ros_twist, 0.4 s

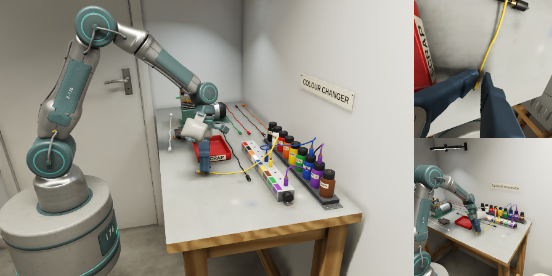R 497 73 23, 0 -37 -93, -2 -93 37, 11. Base. Camera 577 -801 506, -7 92 -39, 100 6 -4

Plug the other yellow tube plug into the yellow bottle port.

twist: {linear: {x: -0.001, y: -0.002, z: -0.029}, angular: {x: 0.00, y: 0.01, z: 0.00}}
gripper: {position: 0.000}
cmd_vel: {linear: {x: 0.000, y: 0.000}, angular: {z: 0.000}}
